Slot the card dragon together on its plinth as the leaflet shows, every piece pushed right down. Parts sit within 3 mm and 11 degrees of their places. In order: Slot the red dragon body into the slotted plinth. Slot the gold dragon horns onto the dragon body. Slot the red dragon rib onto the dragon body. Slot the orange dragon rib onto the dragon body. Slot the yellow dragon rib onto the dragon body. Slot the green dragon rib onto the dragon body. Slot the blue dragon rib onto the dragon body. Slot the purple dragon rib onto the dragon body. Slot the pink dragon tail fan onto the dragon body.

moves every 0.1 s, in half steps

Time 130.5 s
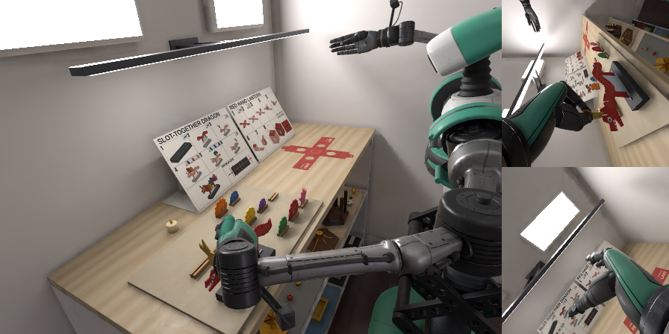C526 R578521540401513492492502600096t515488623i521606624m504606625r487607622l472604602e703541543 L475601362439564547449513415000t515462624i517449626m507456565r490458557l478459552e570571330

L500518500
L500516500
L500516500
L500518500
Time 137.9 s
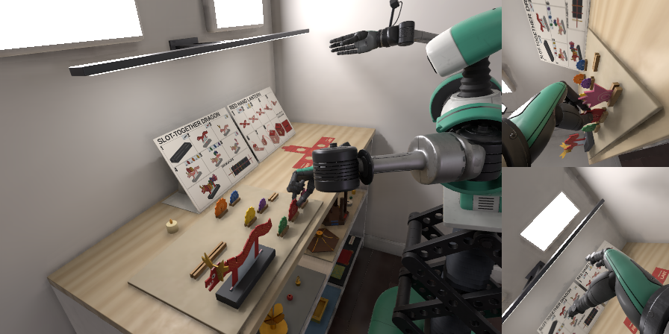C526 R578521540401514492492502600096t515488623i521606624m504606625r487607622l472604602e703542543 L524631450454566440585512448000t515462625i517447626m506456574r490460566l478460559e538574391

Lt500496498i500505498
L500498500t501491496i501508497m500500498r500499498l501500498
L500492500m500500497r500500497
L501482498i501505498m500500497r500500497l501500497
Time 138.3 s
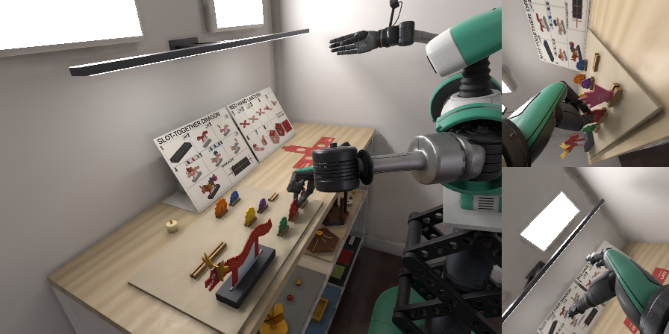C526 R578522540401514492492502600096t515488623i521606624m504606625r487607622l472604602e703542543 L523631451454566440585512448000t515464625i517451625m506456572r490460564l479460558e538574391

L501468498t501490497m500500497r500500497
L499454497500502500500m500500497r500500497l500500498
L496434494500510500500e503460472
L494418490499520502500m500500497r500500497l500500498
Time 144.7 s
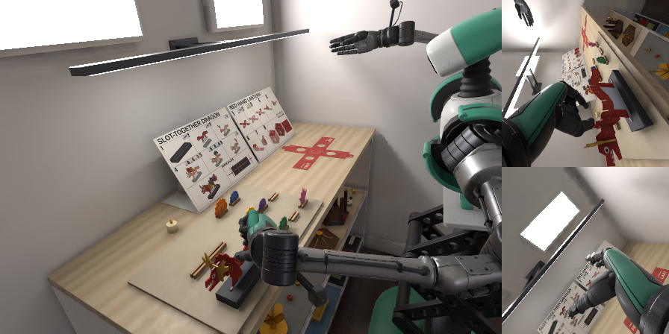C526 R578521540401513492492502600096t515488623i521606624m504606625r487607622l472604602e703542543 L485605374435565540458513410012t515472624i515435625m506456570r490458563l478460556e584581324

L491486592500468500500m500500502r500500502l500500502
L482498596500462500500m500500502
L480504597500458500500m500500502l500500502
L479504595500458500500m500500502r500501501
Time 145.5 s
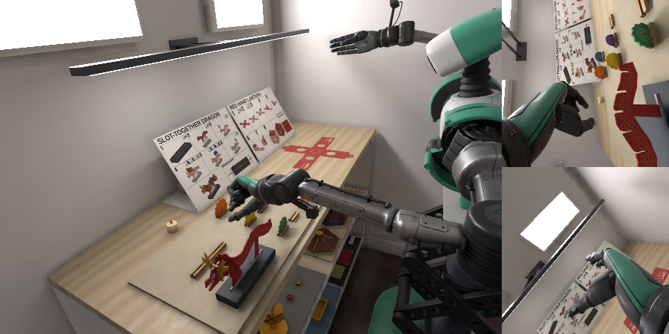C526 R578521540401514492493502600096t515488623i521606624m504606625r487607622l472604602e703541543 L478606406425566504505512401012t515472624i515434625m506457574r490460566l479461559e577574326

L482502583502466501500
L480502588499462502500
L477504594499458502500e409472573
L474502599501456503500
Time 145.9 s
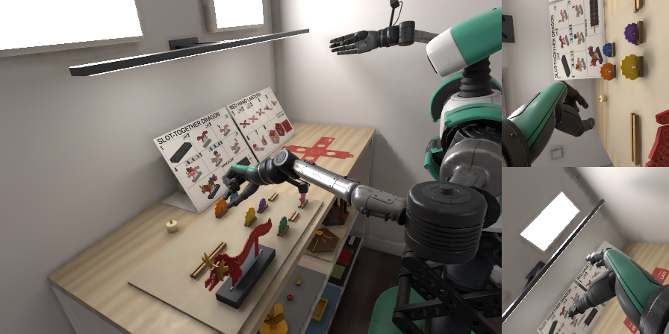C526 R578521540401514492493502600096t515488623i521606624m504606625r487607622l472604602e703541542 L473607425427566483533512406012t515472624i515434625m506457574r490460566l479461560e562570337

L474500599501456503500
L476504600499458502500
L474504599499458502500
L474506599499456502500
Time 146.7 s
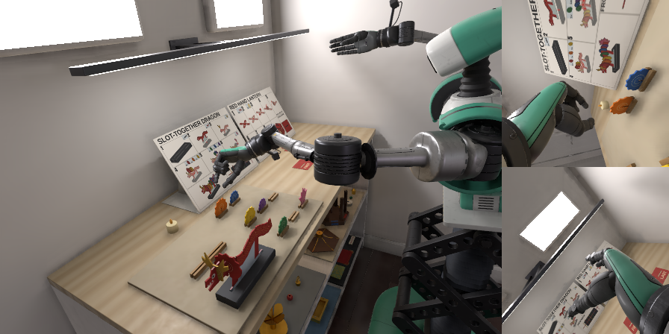C526 R578522540401514492493502600096t515488623i521606624m504606625r487607622l472604602e703541542 L464613460449566446579511439012t515472624i515434625m506457574r490460566l479461560e538568390

L492564534499470502500e506530595
L496556512499482502500e506526555
L501542503
L501524498
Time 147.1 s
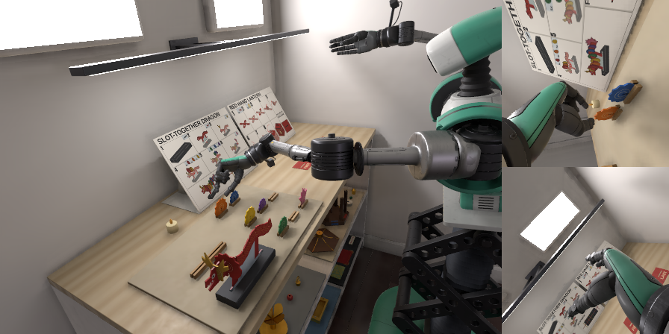C526 R578521540401514492493502600096t515488623i521606624m504606625r487607622l472604602e703541543 L464623463454566440585511448012t515472624i515434625m506457574r490460566l479461560e539573403

L501516498
L500506500
hold
L500500500
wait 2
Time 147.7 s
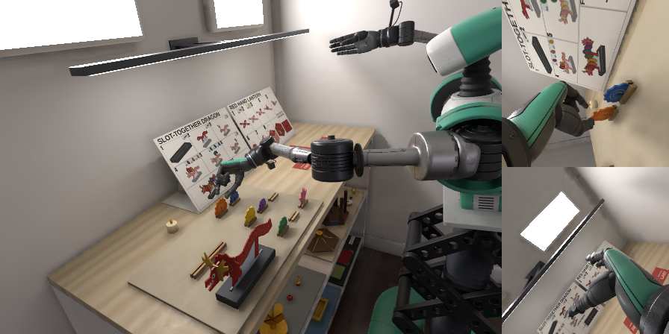C526 R578522540401514492492502600096t515488623i521606624m504606625r487607622l472604602e703541543 L464624463454566440585511448012t515472624i515434625m506457574r490460566l479461560e539574403

L498512499t500497500i500503500
L497526501t500495500i500505500
L499534502
L500530500502500501500t500496500i501505500
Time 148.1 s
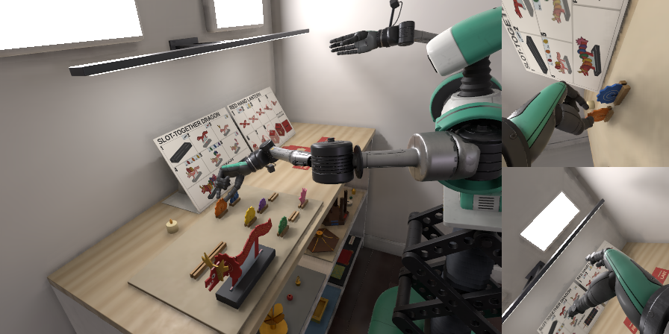C526 R578521540401513492493502600096t515488623i521606624m504606625r487607622l472604602e703541543 L463628463454566440585511448007t515469624i515437626m506457574r490460566l479461560e539576404

L500520500t500496500i501505500
L501512498t500496500i501505500
Lt499496500i500505500
Lt499496500i500505500
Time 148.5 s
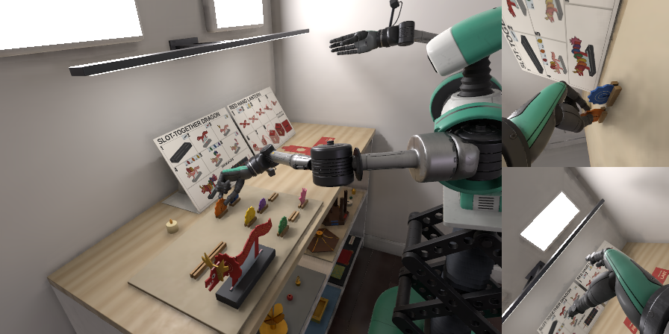C526 R578521540401514492492502600096t515488623i521606624m504606625r487607622l472604602e703541543 L463632463454566440585512448000t515464624i516443626m506457574r490460566l479461560e539577404

L500500500t500496500i501505500
L500498500t500495500
L500492500t501498499i501503499
L500482500t501494498i501508497m500500498r500500498l500500498
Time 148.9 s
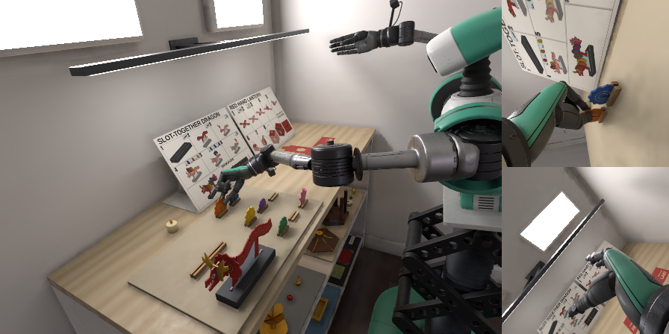C526 R578522540401514492493502600096t515488623i521606624m504606625r487607622l472604602e703541543 L463631463454566440585512448000t515461625i517446626m506457574r490460566l479461560e539577404

L501468498t501493497m500500497r500500497l501500497
L501456494500502500500t501492497i501508497m500500497r500500497
L505442480500510500500m500500497r500500497l501499497e492464453
L508434466500520500500t501493498m500500497r500500497e492456424
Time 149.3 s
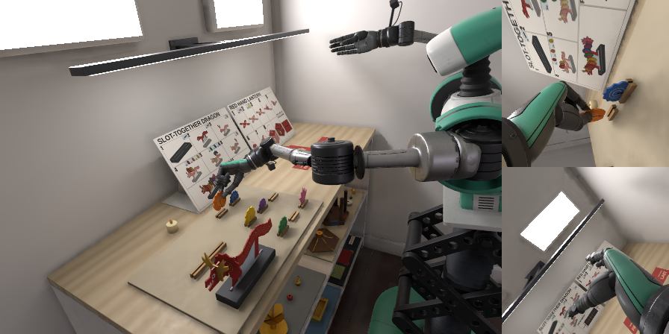C526 R578522540401514492492502600096t515488623i521606624m504606625r487607622l472604602e703541543 L464623462452566442583512446000t515461624i517447626m506457571r490460563l479461556e539573400

L513438448500530500500m500500497r500500497l500500498
L515446436500536500500m500500497r500500497l500500498
L517454428500538500500
L517456426500538500500m500500497r500499498l500499498
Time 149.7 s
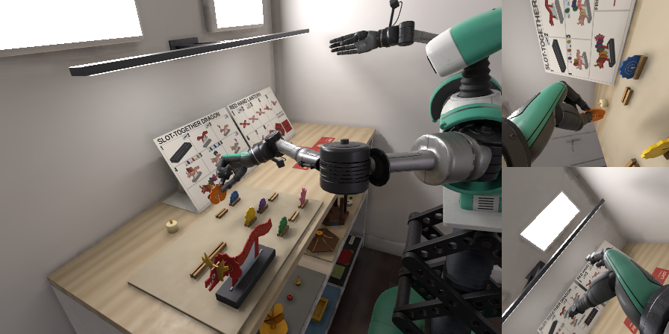C526 R578521540401513492492502600096t515488623i521606624m504606625r487607622l472604602e703542543 L466612451440565454568513428000t515461624i517448626m506456567r490460559l479460554e540567376

L517458426500538500500
L517460426500540500500
L517462423501540498500m500499499r500498499l500499500
L517464421501540498500
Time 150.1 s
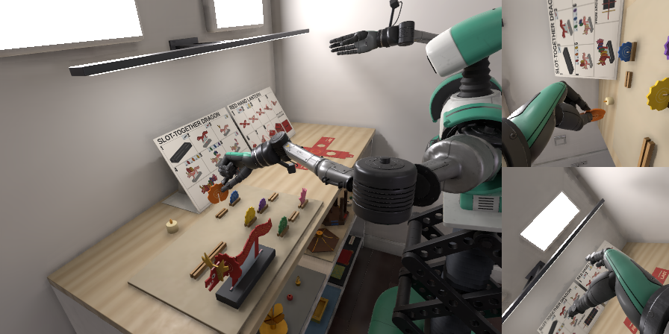C526 R578522540401513492492502600096t515488623i521606624m504606625r487607622l472604602e703542543 L470604437429565472546513412000t515461624i517448626m506456565r490459558l478459552e549567352

L518472420501540498500
L518480417498540499500
L518488415498540499500
L518494415501540498500
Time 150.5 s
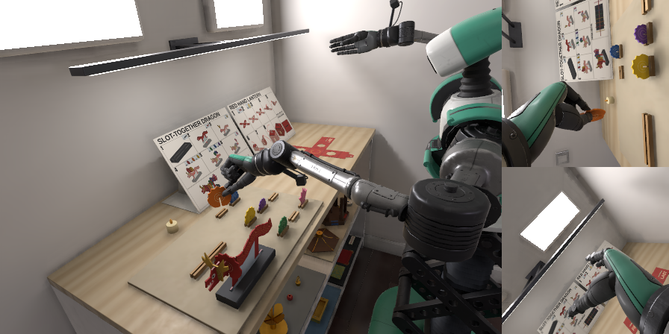C526 R578521540401513492492502600096t515488623i521606624m504606625r487607622l472604602e703542543 L473599421425565492521512403000t515461624i517448626m506455564r490458557l478459552e564570335

L518498415503540499500
L517500414503540499500
L515500413501540498500
L515498413501540498500
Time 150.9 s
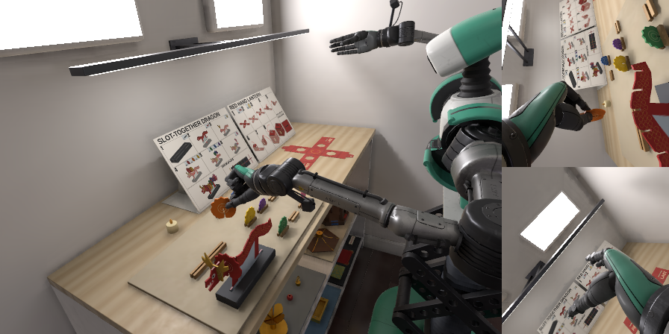C526 R578521540401513492492502600096t515488623i521606624m504606625r487607622l472604602e703542543 L477599407425565510498514401000t515461624i517448626m506455564r490458557l478459552e577575326

L516498416502542501500e528522489
L516498416502542501500
L516500416503540499500
L516504416501538498500
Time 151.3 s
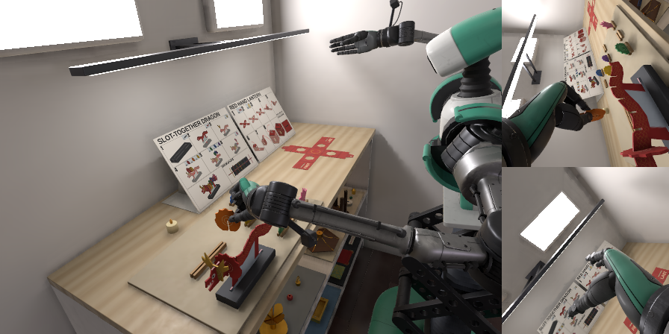C526 R578521540401513492492502600096t515488623i521606624m504606625r487607622l472604602e703542543 L481599389431564533468514406000t515461624i517448626m506455564r490458557l478459552e581578324

L514510424501536498500
L512516437500530500500
L507522459
L505526478498506499500
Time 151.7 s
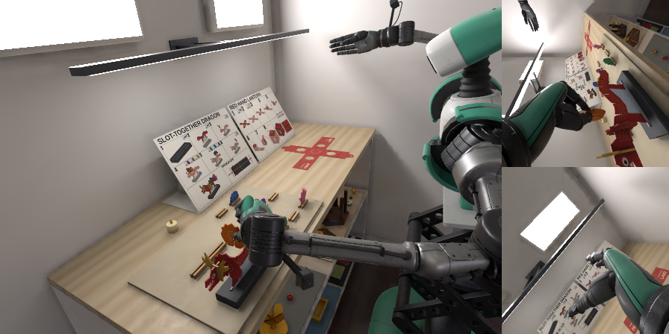C526 R578521540401514492492502600096t515488623i521606624m504606625r487607622l472604602e703542543 L483601377438564547450515414000t515461624i517448626m506455564r490458557l478459552e580578325

L502522492
L502514496
L500506500
hold
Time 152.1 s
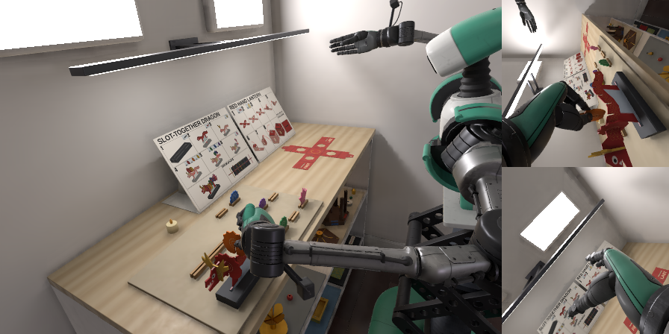C526 R578521540401513492492502600096t515488623i521606624m504606625r487607622l472604602e703542543 L484605376439564546450514415000t515461624i517448626m506455564r490458557l478459552e580578325

hold
hold
L499502497506498501500
L497506496512496504500
L497512496512496504500t502492498i501507498
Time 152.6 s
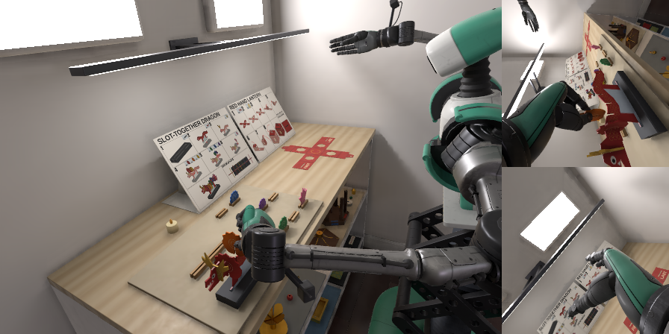C526 R578522540401514492492502600096t515488623i521606624m504606625r487607622l472604602e703542543 L483605376438562548451517414000t515461624i517448626m506455564r490458557l478459552e580578325

L499516497505498503500
L500520500
L502522501
L502520501
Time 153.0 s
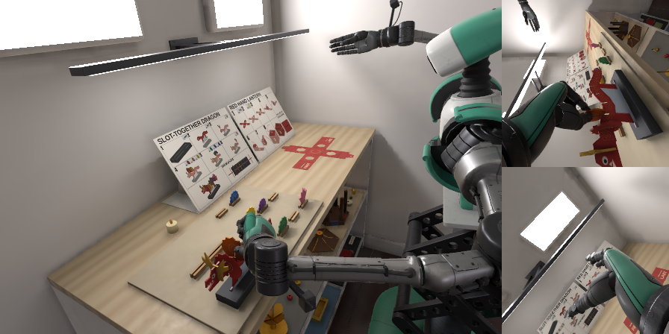C526 R578521540401514492492502600096t515488623i521606624m504606625r487607622l472604602e703542543 L483609376437560549452518414000t515461624i517447626m506455564r490458557l478459552e581579325

L500522500
L500522500
L500522500
L500520500
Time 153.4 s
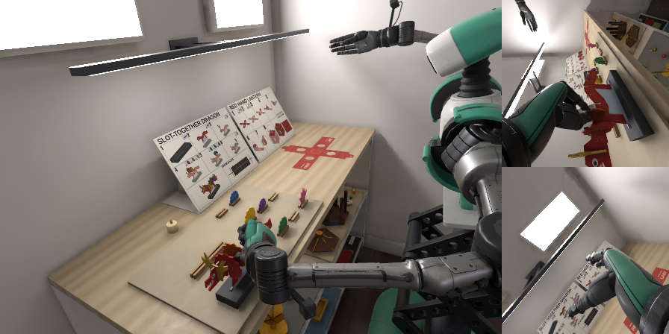C526 R578521540401514492492502600096t515488623i521606624m504606625r487607622l472604602e703542543 L483614376437560549452518414000t515461624i517447626m506455564r490458557l478459552e581579325

L500520500
L502520501
L502520501
L500514500
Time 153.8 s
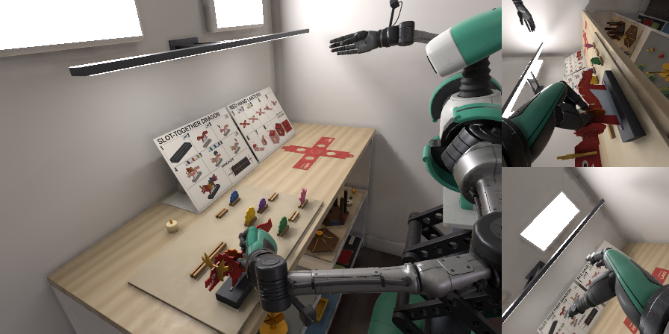C526 R578521540401514492492502600096t515488623i521606624m504606625r487607622l472604602e703542543 L483618376437560549452518414000t515461624i517447626m506455564r490458557l478459552e580579325

L500512500
hold
L500504500
hold
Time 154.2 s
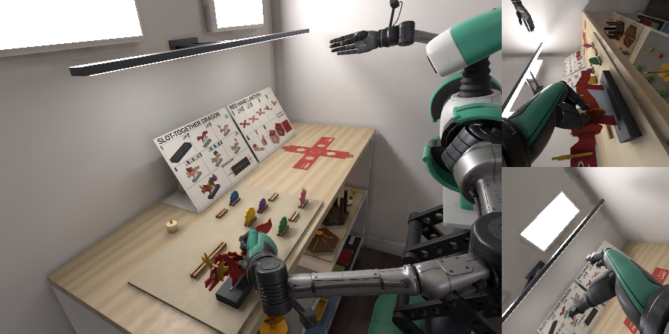C526 R578521540401513492492502600096t515488623i521606624m504606625r487607622l472604602e703542543 L483619376437560549452518414000t515460624i517447626m506455564r490458557l478459552e580579325

hold
L500500500t502495498i501506498
L500498500t501498499i500502499
Lt500501500i500499500
Lt500501500
L499498502t500502500i500498500
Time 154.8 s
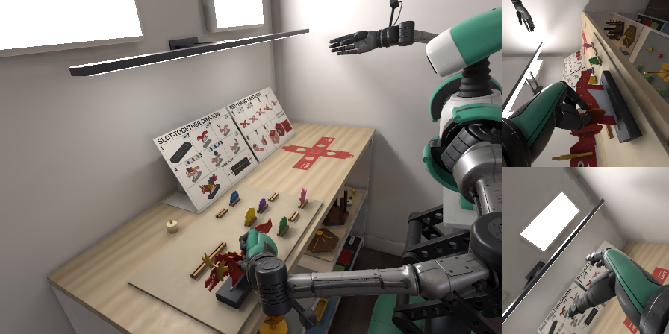C526 R578522540401514492492502600096t515488623i521606624m504606625r487607622l472604602e703542543 L483619376437560549452518414000t515462624i517446626m506455564r490458557l478459552e580579325

L502496501t500502500i500498500
L506490501t500505500i499493500m500500502r500501501l500500501e513512497
L515480497t500510500i498489500m500502504r500500503e517512493
L525464495t500508500m500502505r500500504l501503503e528514489
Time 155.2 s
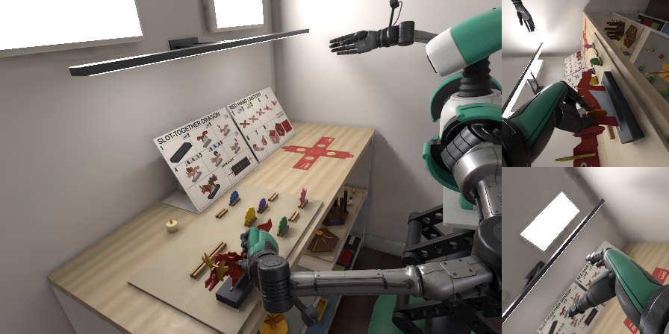C526 R578521540401513492493502600096t515488623i521606624m504606625r487607622l472604602e703541543 L485617376437560549452518414004t515467624i516439626m506456566r490458559l478459553e582580324

L534454495498498499500i499495499m500500503r500501503l501502504
L533452515498490499500m500500502r499500502l500501502
L527460539498480499500m500500502r499500502l500500502
L517476560499468497500m500500502r500500502l500500502
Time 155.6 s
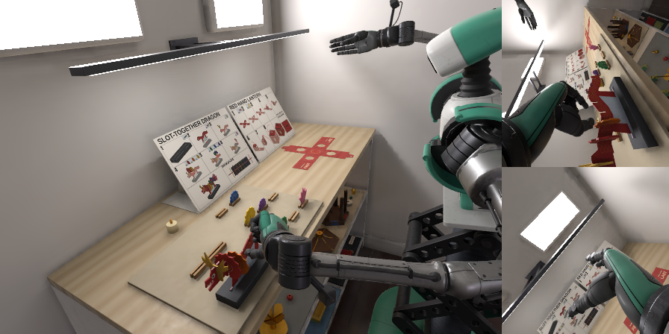C526 R578521540401513492492502600096t515488623i521606624m504606625r487607622l472604602e703541543 L490610377435561545456518412011t515472624i515435625m507457570r490458562l478461556e590583322

L507490571499460497500m500500502r500500502l501501502
L502500575498458499500m500500502r500500502l500500502
L498502575498458499500m500500502
L497502568500462500500m500500502r500501501
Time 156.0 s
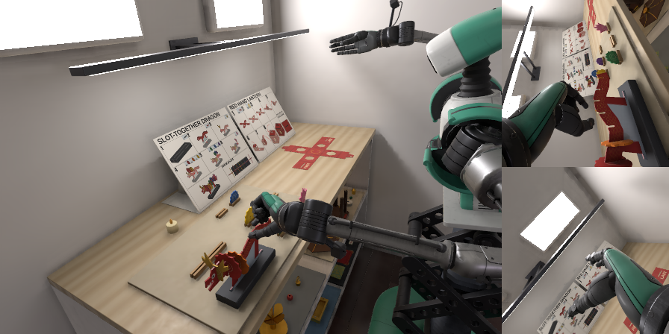C526 R578521540401513492493502600096t515488623i521606624m504606625r487607622l472604602e703541543 L491608392426563523485517403011t515472624i515434625m507457573r490458565l478461559e595580320

L499504560500468500500m500499502r500501501
L498504553500472500500
L499504551500474500500
L499502547500476500500
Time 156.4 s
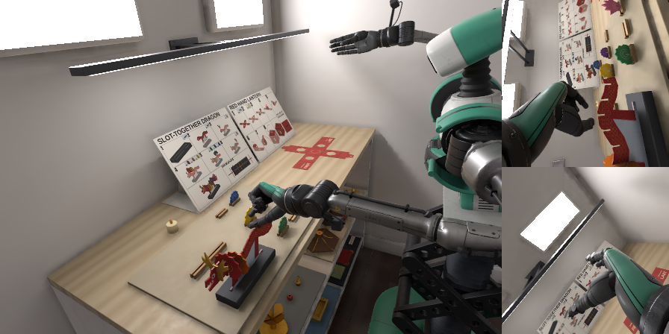C526 R578521540401513492493502600096t515488623i521606624m504606625r487607622l472604602e703541543 L490608401423563509503516401012t515472624i515434625m507456574r490459565l478461559e590572321

L498500544500476500500
L497500550498472499500
L495502563498464499500
L492502572500458500500
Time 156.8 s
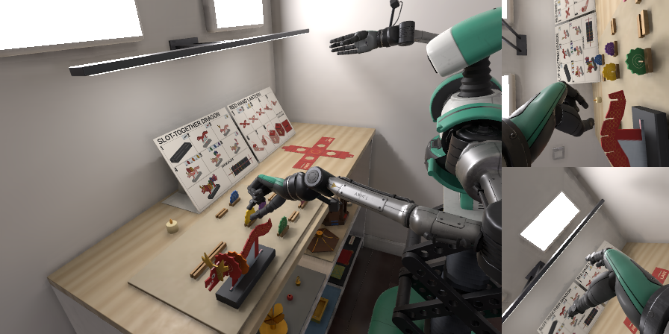C526 R578521540401513492493502600096t515488623i521606624m504606625r487607622l472604602e703541543 L490609412424565492523515404012t515472624i515434625m507456574r490459565l478461559e580573325

L492500577500456500500
L492500577500456500500
L494502578498456499500
L495504576498456499500e398488612
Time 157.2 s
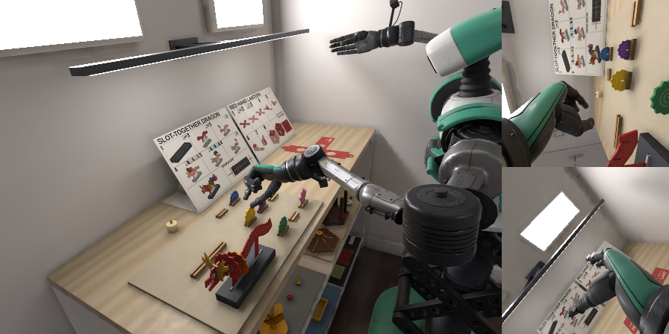C526 R578521540401514492493502600096t515488623i521606624m504606625r487607622l472604602e703541543 L489610427430565470550515415012t515472624i515434625m507456574r490459565l478461559e559572340

L495506576498456499500
L493512575496456498500
L494522573497456496500
L497536563497460496500
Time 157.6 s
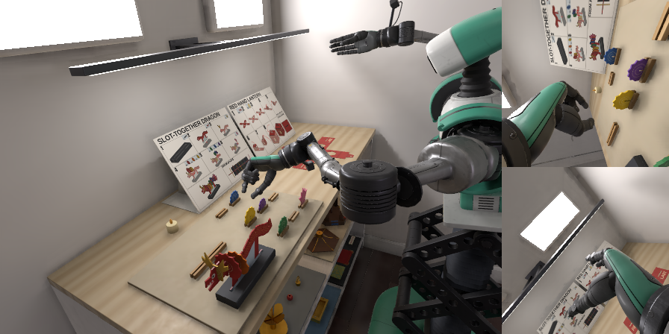C526 R578521540401514492493502600096t515488623i521606624m504606625r487607622l472604602e703541542 L488612441443566450573513433012t515472624i515434625m507456574r490459565l478461559e543571365

L499550547498466499500
L499554529498476499500
L498548513
L499534502e499508511
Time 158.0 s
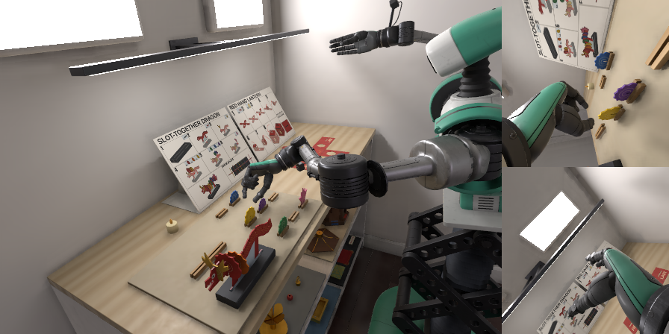C526 R578522540401514492493502600096t515488623i521606624m504606625r487607622l472604602e703541543 L488622448454566441584511447012t515472624i515434625m507456574r490459565l478461559e539575380

L501520498
L501508498
hold
L500502500
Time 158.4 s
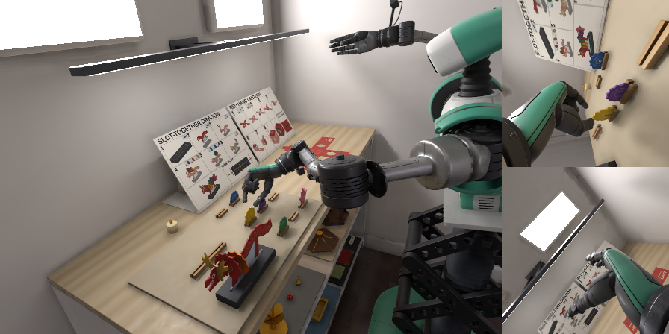C526 R578521540401513492493502600096t515488623i521606624m504606625r487607622l472604602e703541543 L488625447454566441584511447012t515472624i515434625m507456574r490459565l478461559e539576380

hold
hold
hold
L503514499499498502500t500495500i500504500
L503528499
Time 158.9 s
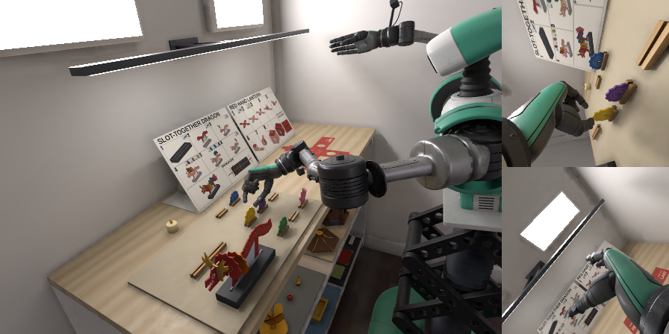C526 R578521540401513492492502600096t515488623i521606624m504606625r487607622l472604602e703541543 L488626447454566440584512447010t515471624i515435625m507456574r490459565l478461559e539576381

L502534501t500495500
L501528503t500495500i500504500
L502522501t500496500
L500514500t500496500i500504500
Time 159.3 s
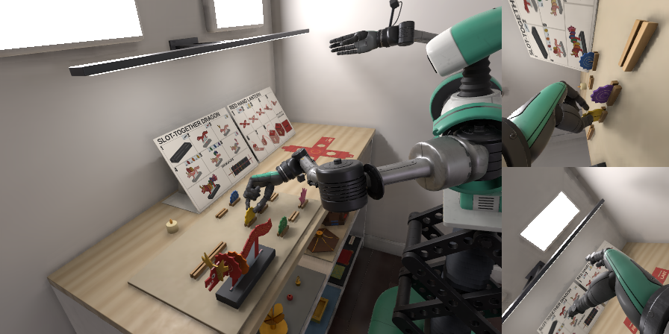C526 R578522540401514492493502600096t515488623i521606624m504606625r487607622l472604602e703541543 L488631448454565440584512448003t515466624i515439625m507456574r490459565l478461559e539579382

Lt500495500i500504500
Li500504500
Lt500495500i500504500
L501498498t500500499i500505500
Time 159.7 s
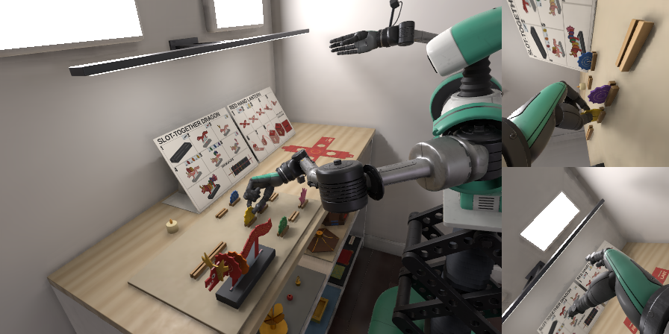C526 R578521540401513492492502600096t515488623i521606624m504606625r487607622l472604602e703541543 L488633448454565440584512448000t515461625i516444625m507456574r490459565l478461559e539579382

L501492498t500501500i500505500
L500482500t500495499i500503499
L500468500t501489497i501506497m500500497r500500498l501500498
L500454500t501488497i501505497r500500497e499476493
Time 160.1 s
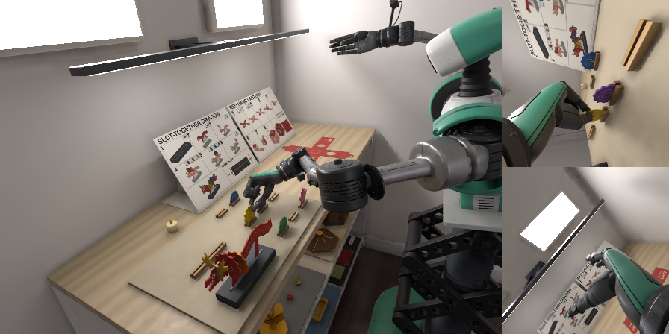C526 R578522540401514492492502600096t515488623i521606624m504606625r487607622l472604602e703541543 L488629448454565440584512448000t515461625i516448626m507456574r490459565l478461559e539578381

L501442498502510501500t501487497i501506498m500500497l501499497
L503434495500520500500t501488497m500500497r500500497
L503430490500530500500m500500497r500500497l501500498
L501428489500534500500m500500497l500500498
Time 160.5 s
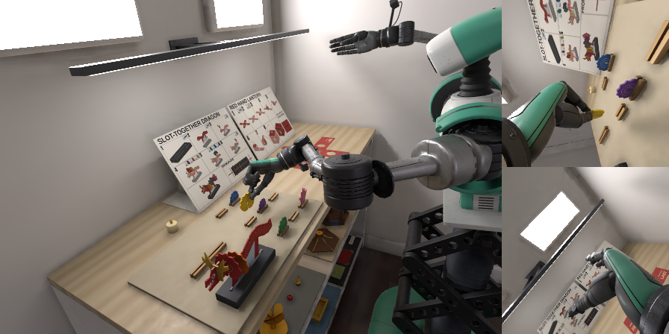C526 R578522540401513492492502600096t515488623i521606624m504606625r487607622l472604602e703541543 L488617447447565446577512438000t514461625i517448626m507456570r490459561l479460556e540573374

L501430485503538499500m500500497r500500497l500500498
L502434479501538498500
L500440464500538500500m500500497r500499498l500499498
L500452451500540500500
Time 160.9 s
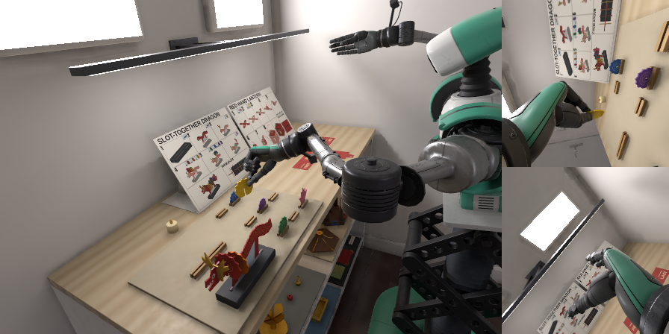C526 R578522540401513492492502600096t515488623i521606624m504606625r487607622l472604602e703541543 L488604444435566462558512420000t514461625i517448626m507456566r490459559l479460553e546569358

L500470435503540499500
L500486426503538499500
L499496423501538498500t503488496m500499499r500499499
L499500423501540498500
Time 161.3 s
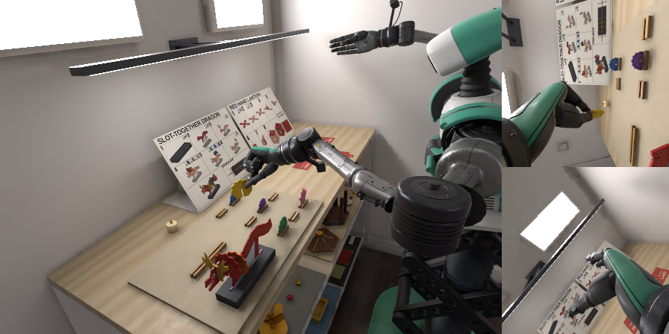C526 R578521540401513492492502600096t515488623i521606624m504606625r487607622l472604602e703541543 L488600431427566482535513407000t514461625i517448626m507456565r490458558l478459553e561570338

L499502423501540498500
L499504423501540498500
L498504425501538498500
L495502426501538498500e557512468
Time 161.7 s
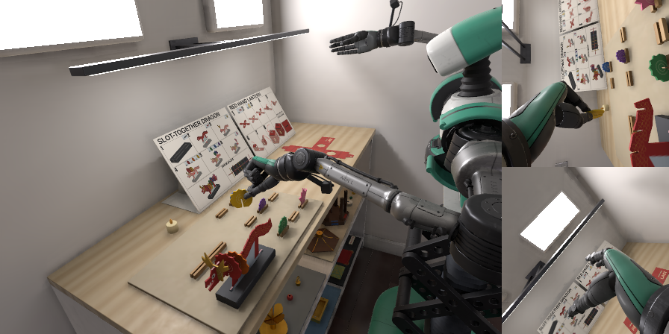C526 R578521540401513492492502600096t515488623i521606624m504606625r487607622l472604602e703541543 L488600418425566500511514402000t515461625i517448626m507455564r490458557l478459552e577572326

L495502426501538498500e545516478
L495502426501540498500e532518485
L496500424503540499500e522516491
L498500425503540499500e510514498
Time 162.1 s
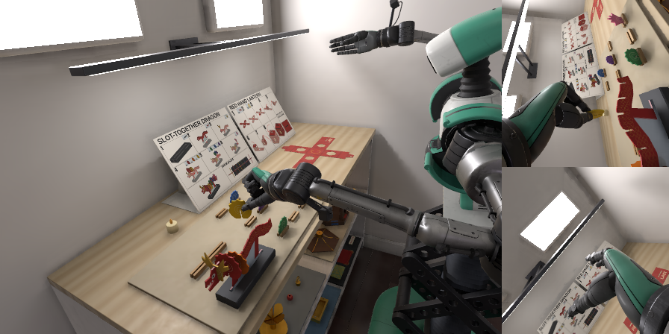C526 R578521540401513492492502600096t515488623i521606624m504606625r487607622l472604602e703542543 L487599402428565522483514402000t515461625i517448626m507455564r490458557l478459552e585575323

L497502427501542498500e498510504
L497504427501542498500e485508508
L496512433501536498500
L497524440501530498500
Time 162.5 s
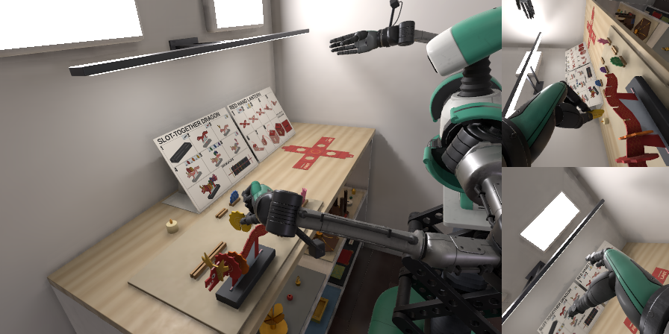C526 R578521540401513492492502600096t515488623i521606624m504606625r487607622l472604602e703541543 L487600388435564541458515411000t515461625i517448626m507455564r490458557l478459552e584577323

L499530462499520497500
L499530479
L501524494
L501514498
